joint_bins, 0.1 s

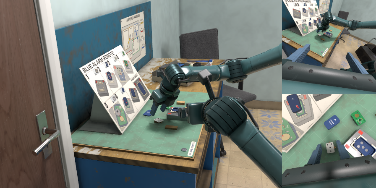R joints 54 33 -52 83 -152 96 79, 594 -298 64, 34 -37 -86, -73 -69 1, 44. L joints 32 34 -11 111 -79 79 -39, 447 111 249, 12 -93 -34, -99 -13 2, 110. Torso joints 429. Base. Camera 516 854 578, 12 -93 -35, -99 -10 -6

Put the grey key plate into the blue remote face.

129 128 127 128 129 128 129 102 129 128 128 128 128 128 129 255 126 128 128 128
